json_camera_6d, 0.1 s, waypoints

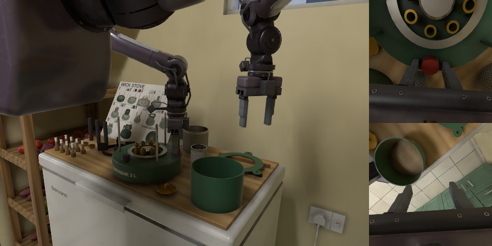R 193 -4 680, -2 97 25, 94 -7 34, 69. L -30 91 892, -2 97 25, 7 -25 97, 44. Base. Camera 407, 2 -97 -25
{"right": {"position": [0.193, -0.004, 0.680], "rotation": [-0.348, -0.246, 0.905, 0.937, -0.067, 0.342], "gripper": 0.069}, "left": {"position": [-0.030, 0.091, 0.892], "rotation": [-0.997, -0.037, 0.068, 0.075, -0.249, 0.966], "gripper": 0.044}, "base": [0.000, 0.000, 0.000]}

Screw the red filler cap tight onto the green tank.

{"right": {"position": [0.193, -0.004, 0.680], "rotation": [-0.359, -0.245, 0.901, 0.933, -0.071, 0.352], "gripper": 0.070}, "left": {"position": [-0.030, 0.092, 0.892], "rotation": [-0.634, 0.183, -0.752, -0.773, -0.173, 0.610], "gripper": 0.044}, "base": [0.000, 0.000, 0.000]}
